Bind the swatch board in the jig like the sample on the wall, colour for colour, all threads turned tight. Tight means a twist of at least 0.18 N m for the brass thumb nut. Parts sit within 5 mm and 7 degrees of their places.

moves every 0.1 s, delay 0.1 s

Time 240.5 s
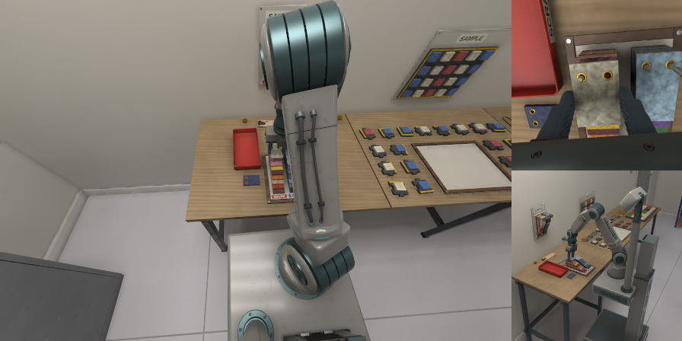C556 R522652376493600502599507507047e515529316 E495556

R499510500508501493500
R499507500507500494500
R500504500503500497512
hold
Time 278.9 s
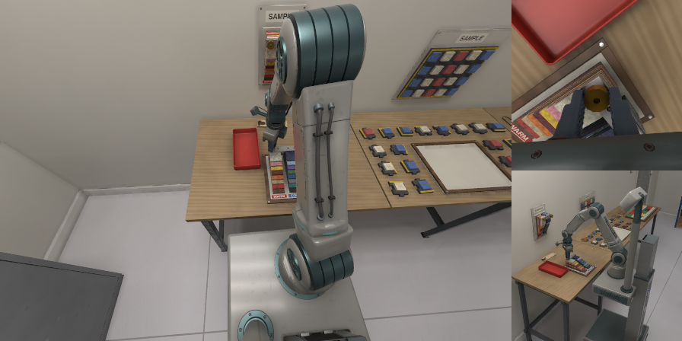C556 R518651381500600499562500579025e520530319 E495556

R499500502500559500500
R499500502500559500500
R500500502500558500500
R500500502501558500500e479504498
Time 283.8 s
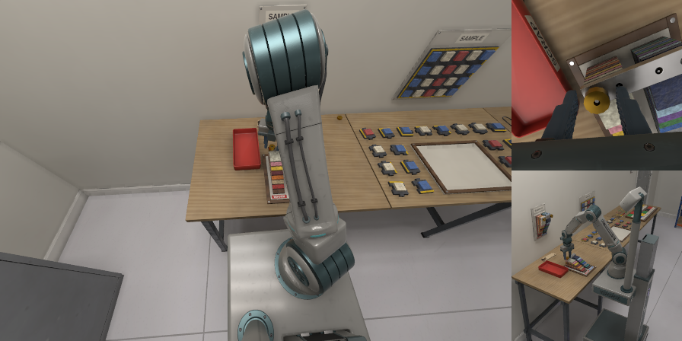C556 R518651382501600500599499486040e511531318 E495556

R500500500500441500500
R500499500500442500500e514498502
R500499500500442500500
R500500500500441500500
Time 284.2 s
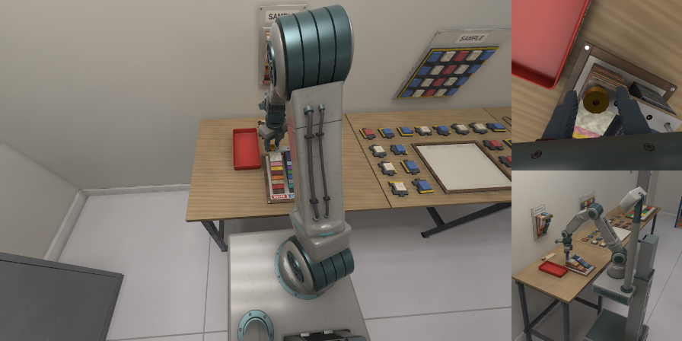C556 R518651382500600500576500565040e518530319 E495556

R501500500500441500500
R501500500500441500500
R500500500500441500500
R500500500500441500500
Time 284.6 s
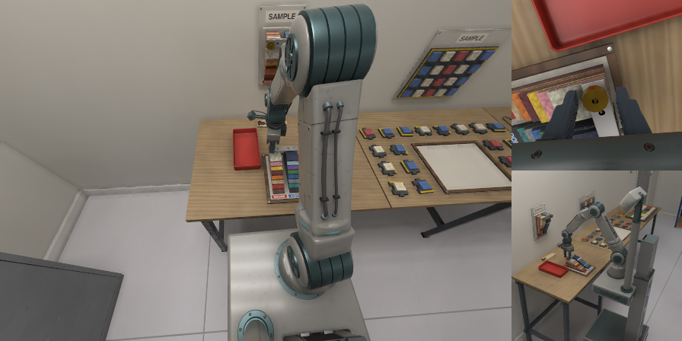C556 R518651382500600500490500599040e527530320 E495556

R500500500500442500500
R500500500500442500500
R500500500500441500500e512500501
R500500500500441500500
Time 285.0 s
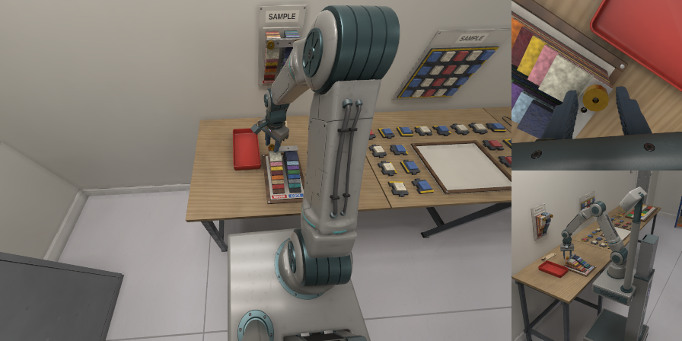C556 R518651382500600499419500558040e533530321 E495556

R500500499500448500500
R500500500500459500500
R500500500500474500460e515502502
R500500500500488500500
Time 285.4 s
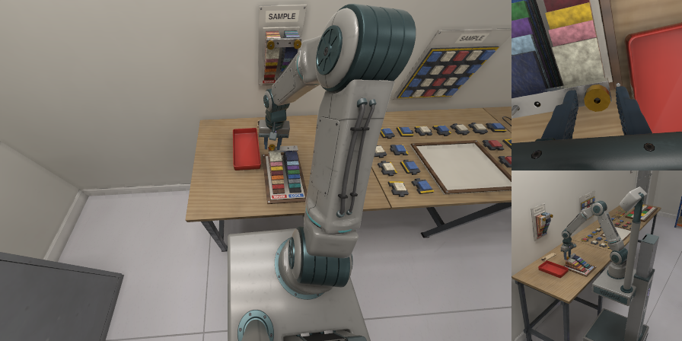C556 R518651382500600499400500498040e537530322 E495556

hold
hold
R500500500500510501500
R500500500500525501500
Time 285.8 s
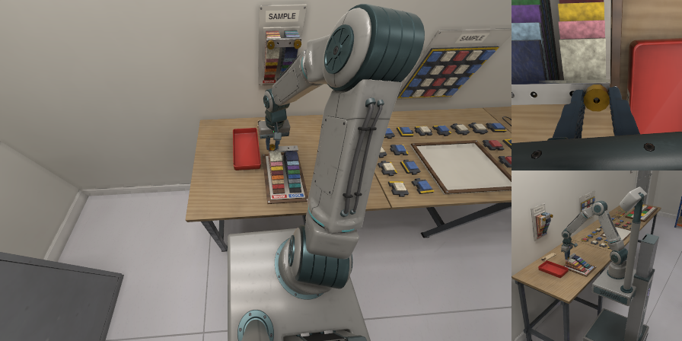C556 R518651382500600500401500487026e540531322 E495556

R500500500500540500500
R500500500500551500500
R500500500500557500500
R500500500500558500500
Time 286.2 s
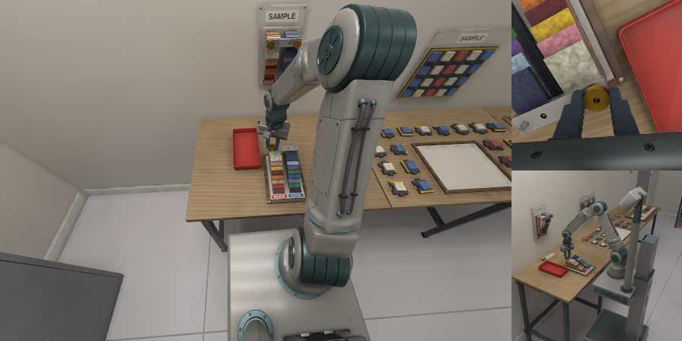C556 R518651382500600500408500538026e536530322 E495556

R499500500500559500500
R499500500500559500500
R499500500500559500500
R499500501500558500500e481500497
